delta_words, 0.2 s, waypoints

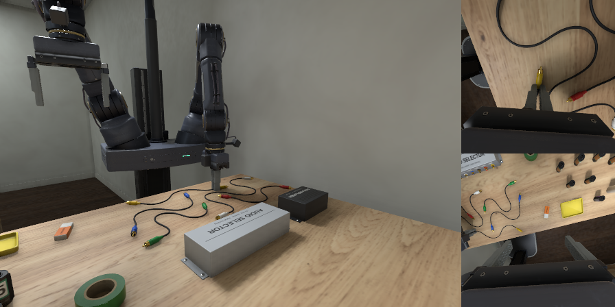R -341 -26 520, 0 100 0, -84 0 -54, 110. L -51 249 756, 0 100 0, 50 -1 -87, 5. Camera 1061, 0 17 98, 100 0 0

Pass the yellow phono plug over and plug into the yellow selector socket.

R right 0 tipright 1 L left 2 up 6 near 1 tipaway 0 close 5
